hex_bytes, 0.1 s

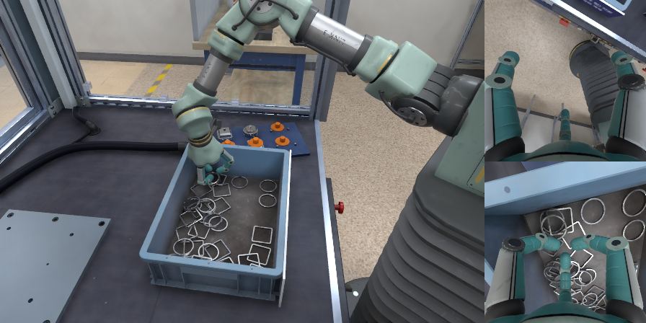R -85 631 674, 13 97 18, 64 6 -77, 19, tips 0 -17 132, 15 9 132, -15 9 132. L 303 325 21, 0 100 0, -74 0 68, 142, tips 0 82 147, 71 -41 147, -71 -41 147. Base. Camera 703, 0 65 76, 100 0 0

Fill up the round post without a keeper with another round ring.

7ED8028057D37EA8ECDDF800800800800800800800800800800800800800800800000800800800800800800800800800800800800
